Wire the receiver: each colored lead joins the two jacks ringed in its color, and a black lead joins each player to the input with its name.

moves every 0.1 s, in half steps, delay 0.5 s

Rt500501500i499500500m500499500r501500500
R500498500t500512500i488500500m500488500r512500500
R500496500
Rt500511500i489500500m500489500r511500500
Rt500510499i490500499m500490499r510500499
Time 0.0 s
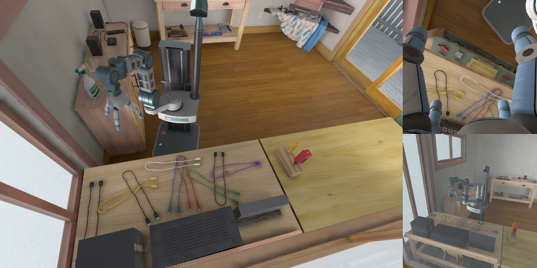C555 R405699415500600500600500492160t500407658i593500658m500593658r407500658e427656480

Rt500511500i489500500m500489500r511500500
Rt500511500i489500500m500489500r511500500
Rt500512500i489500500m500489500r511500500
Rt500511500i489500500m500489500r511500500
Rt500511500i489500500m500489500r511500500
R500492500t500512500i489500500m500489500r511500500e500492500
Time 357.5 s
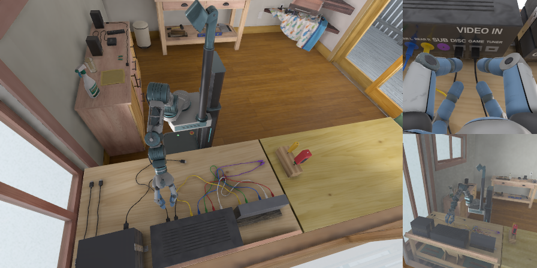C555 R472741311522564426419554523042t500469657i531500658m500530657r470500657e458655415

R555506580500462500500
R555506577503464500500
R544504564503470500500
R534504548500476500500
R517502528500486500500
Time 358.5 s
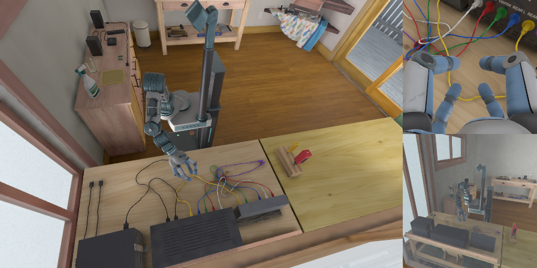C555 R499744349560564452420553473049t500466657i534500658m500534657r466500657e452650426

B514500500
B529500500
B542500500
B552500499
B557500499
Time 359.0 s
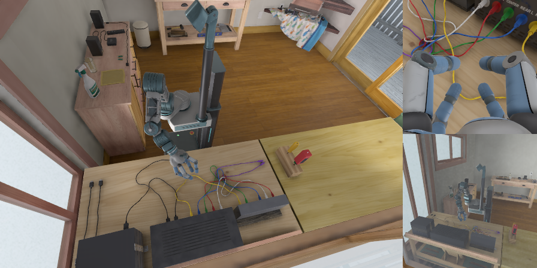C555 R500744350560564453420554472049t500466657i534500658m500534657r466500657e451651426

B557500500
B553500500
B545500500
B533500500
B517500500
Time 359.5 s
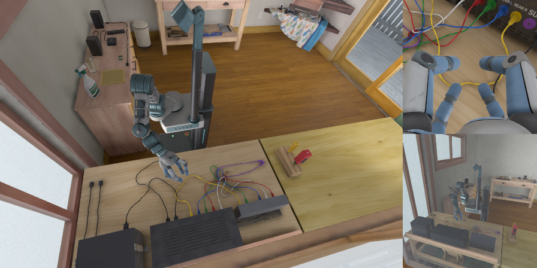C555 R480744345560565453420554472049t500466657i534500658m500534657r466500657e429651420

R504498501500500500500
hold
hold
R497500500
hold
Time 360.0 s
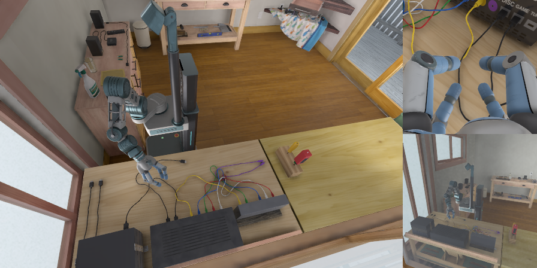C555 R457744339560564453421554472049t500466657i534500658m500534657r466500657e409651415

hold
hold
R514504521500490500500
R530510543500480500500
R543512563500472500500
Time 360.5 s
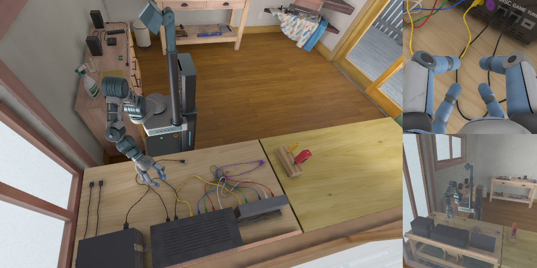C555 R456744339560564453421554472049t500466657i534500658m500534657r466500657e408651415

R547508571500466500500
R552504577500464500500
R553504578500464500500
R556506578501462498500
R555508577501462498500
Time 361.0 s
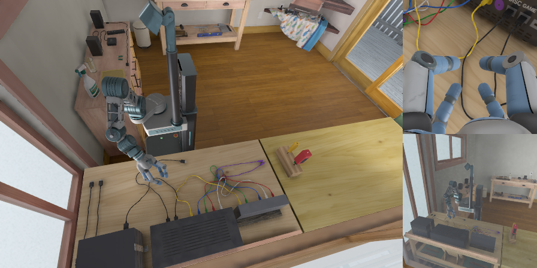C555 R459745343563564457423554467049t500466657i534500658m500534657r466500657e408651415

R553518576500464500500
R551526574500466500500
R543532563500470500500
R530528546503478500500
R518516526503488500500
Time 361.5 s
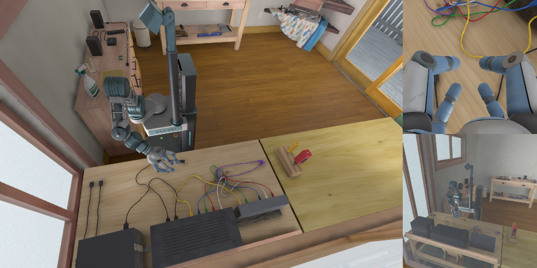C555 R473747363573564478437554444049t500466657i534500658m500534657r466500657e411651415

hold
hold
R498500499
hold
R498506499500504500500
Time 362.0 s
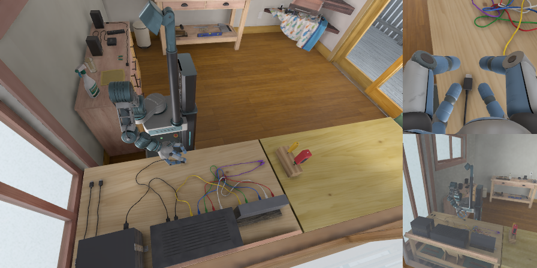C555 R485754382577564500455554429049t500466657i534500658m500534657r466500657e417654409

R498516496500510500500
R498526496500514500500
R495536496500516500500
R496538499499514502500e502522484
R497532500
R500520500t500512500i488500500m500489500r512500500
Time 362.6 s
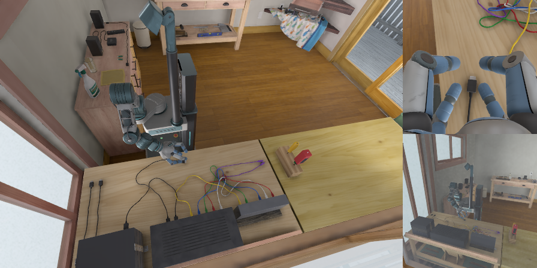C555 R486755382577564500454554430049t500466657i534500658m500534657r466500657e417654408

R501512498
R500508500t500505500i495500499m500495500r505500500
R499504502t500503498i493500497m500494498r506500498
R500504500t500502498i495500497m500494497r505500497
R500506500t500504499i494500498r506500498
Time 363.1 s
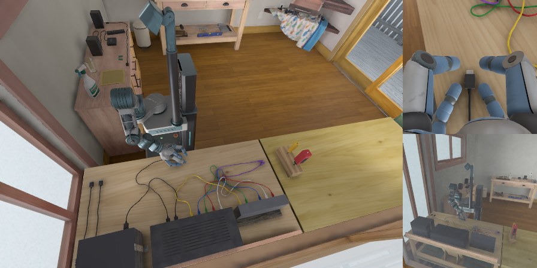C555 R485763381576565492447554435048t500466657i534500658m500534657r466500657e418659404

Ri496500499
Rm500495499
hold
hold
R500480500
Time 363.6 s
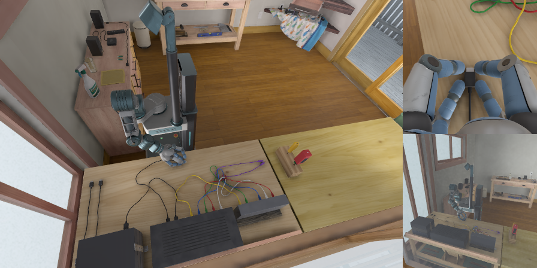C555 R485765381576565492447554434028t500477656i521500655m500525656r476500657e418660403

R500458500
R499444502e486468552
R499450502e485474549
R500468500
hold
hold
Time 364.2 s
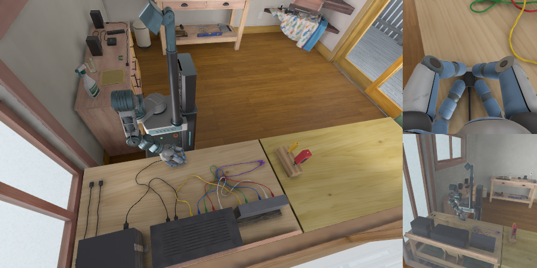C555 R485764381576565492447554435027t500479656i518500655m500525657r475500657e418659404

hold
hold
R484478491500506497500
R469456479499510494500
R450436470499514494500
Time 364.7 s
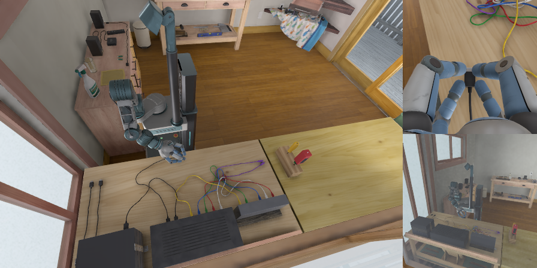C555 R485754381576565492447554435027t500479656i518500655m500525657r475500657e416653413

R445426463499516494500
R444420462498516493500
R444418462499516492500
R442418461499516492500
R442420461498518493500
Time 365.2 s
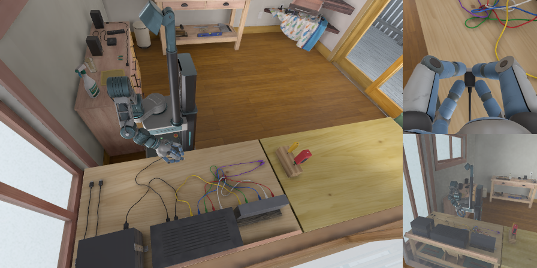C555 R479746377577563487445555438027t500479656i518500655m500525657r475500657e410650419

R437428457498518493500
R434436452498520493500
R427450444498522496500
R424464442498524499500
R422480438498526499500
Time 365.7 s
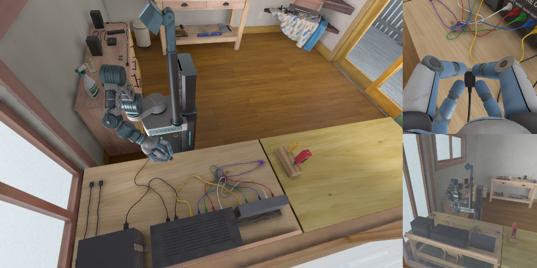C555 R464725366578558474439558446027t500479656i518500655m500525657r475500657e402646434

R420494434498526499500
R418502433500526500500
R418506433502528501500
R420508434500528500500
R420506434499528502500
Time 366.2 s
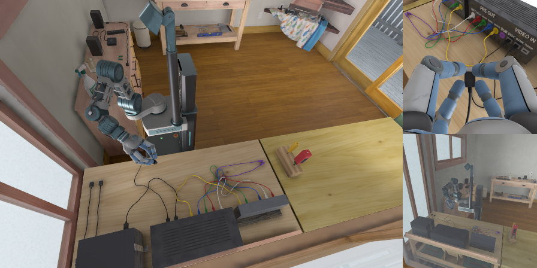C555 R447713354573555460432559457027t500479656i518500655m500525657r475500657e398645437

R418506433499528502500
R421508432502526501500
R424514432502526501500
R426520429500528503500
R435530427500528503500
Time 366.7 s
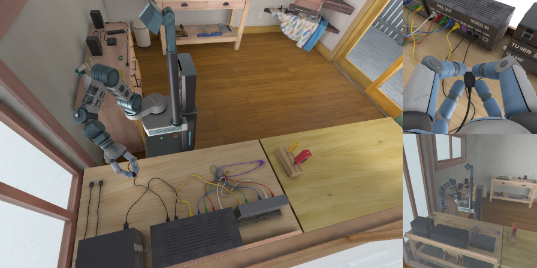C555 R426714336562555444424559474027t500479656i518500655m500525657r475500657e393648431

R443542426503528502500
R459558426505526504500
R470568427505524504500
R481578430505524504500
R485580431505524504500
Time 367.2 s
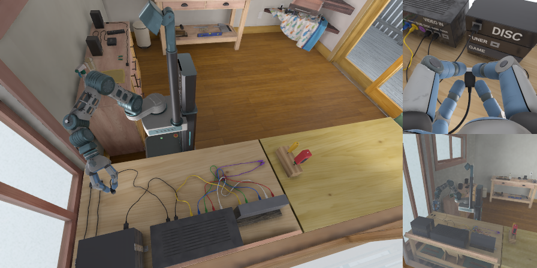C555 R405718317546557432419558494027t500479656i518500655m500525657r475500657e389652423

R489582432505522504500
R491580436505520504500
R491568446505518504500
R493550460503514502500
R497526478502508501500
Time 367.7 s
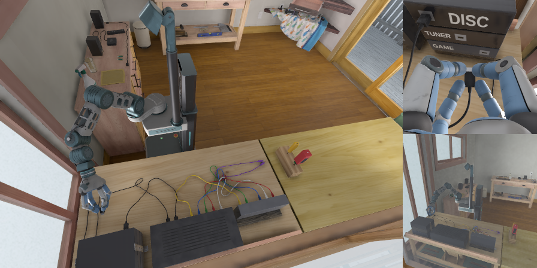C555 R395735298530561426419557514027t500479656i518500655m500525657r475500657e389660408

hold
hold
hold
hold
hold
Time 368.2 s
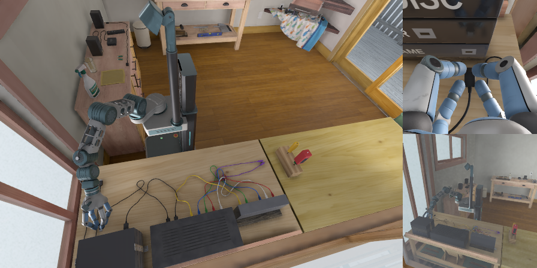C555 R392752284517565426421554529027t500479656i518500655m500525657r475500657e393673392

R506500489
R511500476
R515502471500498500500
R511500476
R504498485
hold
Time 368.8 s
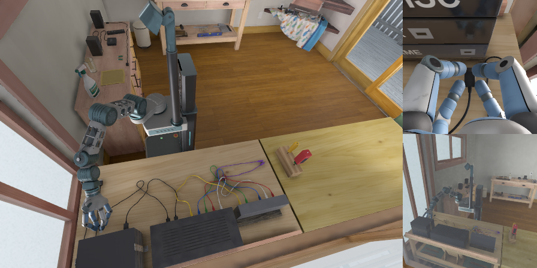C555 R392752284517565426421554529027t500479656i518500655m500525657r475500657e393674392

R500500500
hold
hold
hold
R502498494
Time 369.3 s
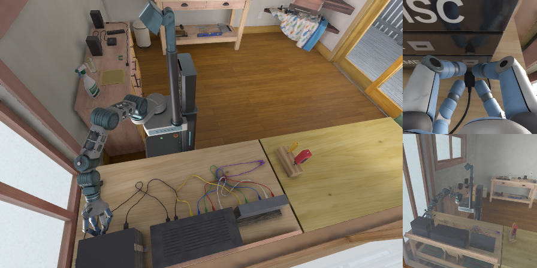C555 R395752278518565426421554528027t500479656i518500655m500525657r475500657e395678388

R501498488
R503498487
R501498488
R502500491
R502500494
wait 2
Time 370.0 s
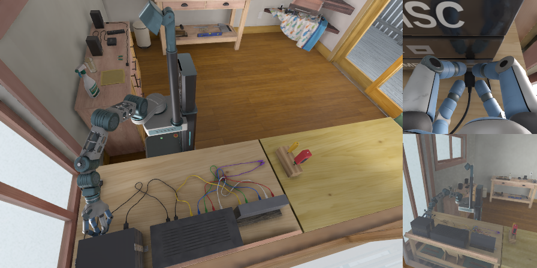C555 R395752276518565426421554528027t500479656i518500655m500525657r475500657e395678388

hold
R500500500487500497500t500501499i498500499m500492497r508500497
R502502501475500493500t500506497i490500496m500485493r515500493
R499502502472502494500t500512494i483500491m500477488r523500488
R501500498476502495500t500511494i483500490m500475487r525500487
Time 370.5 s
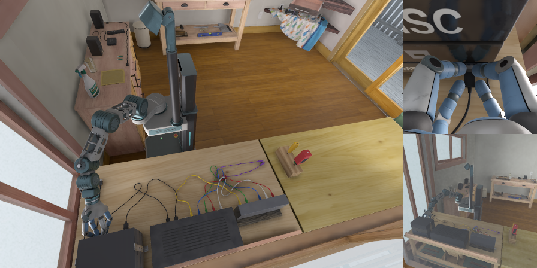C555 R395752275518565426421554528027t500479656i518500655m500525657r475500657e395680387

R505500494485500496500t500507496i490500493m500476487r524500487
R506500489t500501500i498500499m500481491r519500491
R509500484t500495503i507500504m500490496r510500496
R513500483t500490505i514500507m500498500r502500500
R513502483m500498499r502500499
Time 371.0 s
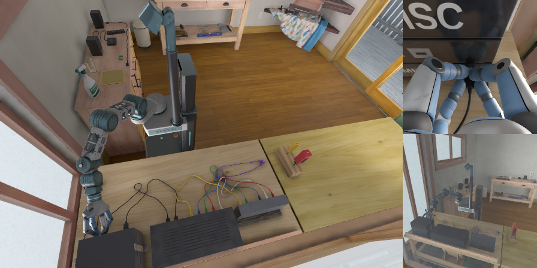C555 R395752275519551416423561520017t500487652i507500650m500523656r477500656e393680388

R512502484t500499500i502500501m500490496r510500496
Rt500505497i488500494m500481491r518500491
R514502485t500509495i482500490m500475488r524500488
Rt500510495i483500489m500474486r526500486
Ri489500493m500474486
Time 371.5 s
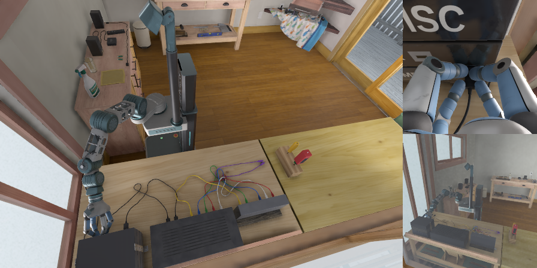C555 R396752274519549415423562518023t500482655i514500654m500525657r476500657e393681387

Rt500505498i492500495m500474487r524500487
Rt500503499i495500497m500477489r522500489
R509500492t500495502i506500502m500488495r511500495
R506500495t500486505i518500507m500501501r498500501
R502500497t500484505i522500508m500506502r493500502
R501500498t500487504m500506502r493500502
R502502497t500486504i512500503m500506501r493500501
R500502510t500487504i512500503m500504500r495500501
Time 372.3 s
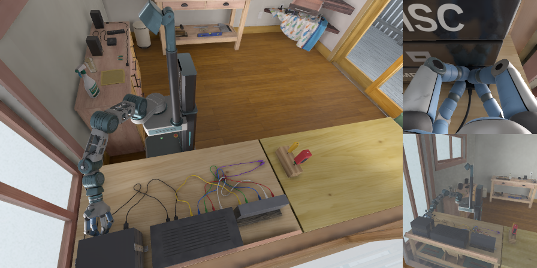C555 R396752273519549415423561519017t500488652i506500649m500523656r478500656e393682387

R495502534t500486504i512500503m500501500r499500500
R488492552506500502500t500490503i507500502m500499500r501500500
R482474557516500505500t500500501i500500501
R486460547524500505500t500505499i497500500
R491460541526500505500
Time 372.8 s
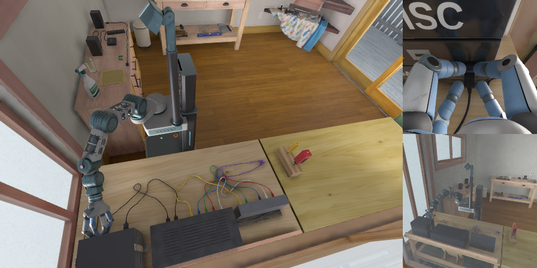C555 R395752274519548415423562518035t500476655i524500655m500530658r470500657e392681388

R493468530522500504500t500504499
R495484516513500503500
hold
R503502500
hold
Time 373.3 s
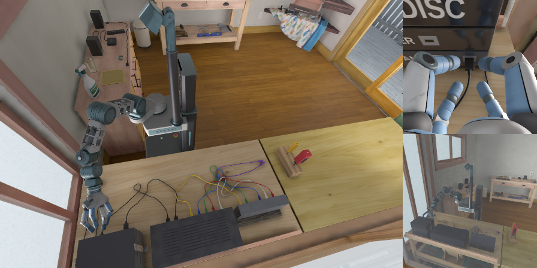C555 R393747286518558420422557524043t500468658i531500658m500530658r470500658e392669396

R499498504t500495500i504500500m500504500r496500500
R495498524
R489496547
R482492569
R479492580
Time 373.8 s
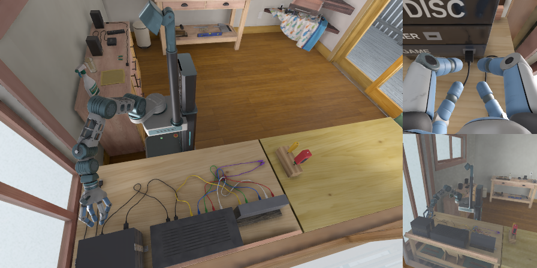C555 R392745289517564425421554528040t500471658i530500658m500530658r470500658e393667398

R483494572
R489496554
R495498529
hold
hold
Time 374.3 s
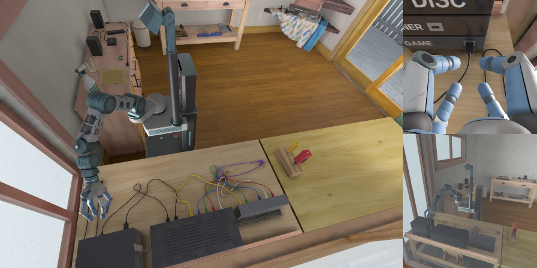C555 R389743300517564425421554528049t500466658i534500658m500534658r466500658e391660407

hold
hold
R499500502502500501500
R495506504502496507500
R491514506505488516500
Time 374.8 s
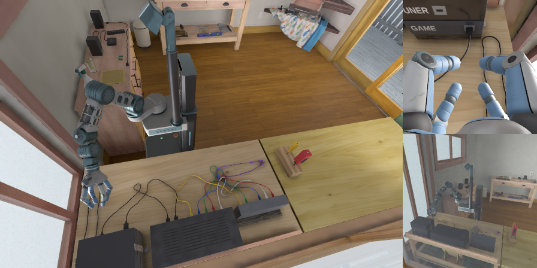C555 R387743309517564425421554528049t500466658i534500658m500534658r466500658e390657412

R483524509511478528500
R473530515516468538500
R466534522520460546500
R458538528524452551500
R455538536528444552500
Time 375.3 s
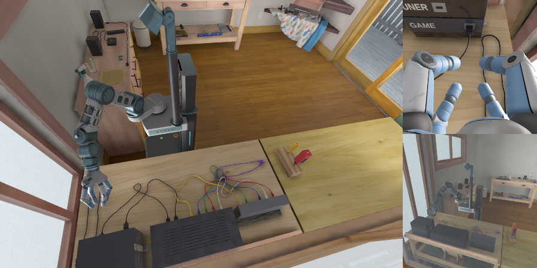C555 R387744310516565426418551527049t500466658i534500658m500534658r466500658e390657412

R450536542533438553500e487518490
R451530548536434548500
R454522553537434541500
R460516555537434531500
R466508555537438524500
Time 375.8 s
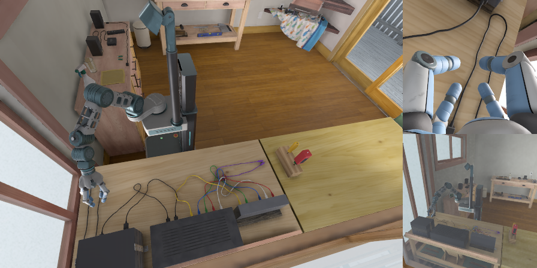C555 R377754317510584447400509495049t500466658i534500658m500534658r466500658e388660409

R471502551535444517500
R482498544530450510500e494518491
R486496537524458505500
R490496530519470502500
R497496518512480501500
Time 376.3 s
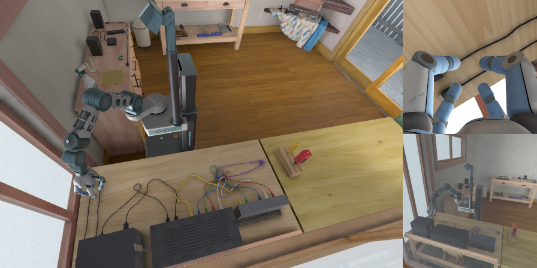C555 R366760330502597476418488444049t500466658i534500658m500534658r466500658e386664407

R500498507507490500500
hold
R499500502
hold
hold
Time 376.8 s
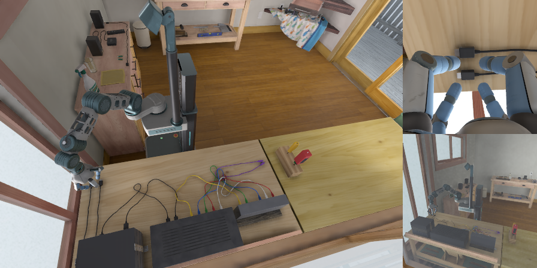C555 R362759341500600499446499416049t500466658i534500658m500534658r466500658e384667404

R513506503
R528512503500502500500
R536522505
R534530505500502500500
R521534506500502500500
R508530503t500507500i493500500m500493500r506500500
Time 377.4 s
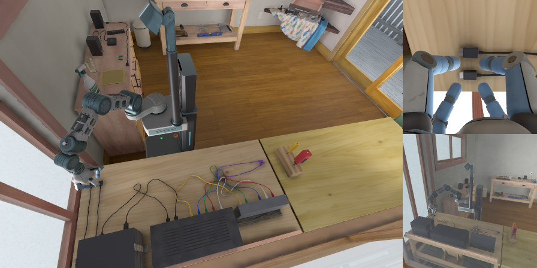C555 R362759341500600500448500415049t500466658i534500658m500534658r466500658e384668404

R500520500t500503499i497500499m500497499r502500499
R500508500t500505499i492500498m500492498r507500498
Rt500506500i494500500m500495500r505500500
Rt500504500i496500500r503500500
Rt500504500i497500501m500497501r503500501
